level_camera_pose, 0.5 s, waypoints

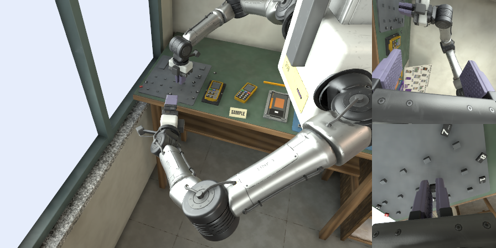R -14 873 1063, 0 100 0, 82 0 -58, 10. L -39 742 741, 9 0 100, 0 -100 0, 94. Base. Camera 1787, 1 74 67, 100 -1 0
R497718516500600500582500442010 L490686435509500600500400500094 B500500500

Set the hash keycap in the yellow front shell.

R524718501500600500503500400008 L490685435508500600500400500094
